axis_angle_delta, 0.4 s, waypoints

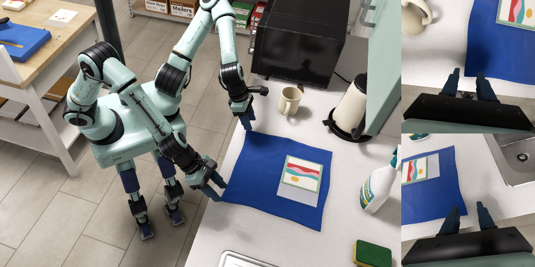R 448 131 76, 49 44 -75, 66 -75 0, 40. L 231 374 59, 27 26 -93, 68 -73 0, 39. Camera 880 -133 971, -58 27 -77, 43 90 -1

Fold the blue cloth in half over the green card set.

right position: -1.3 1.6 -1.4; rotation: -0.60 0.55 0.58 3.6
left position: 0.0 0.0 0.0
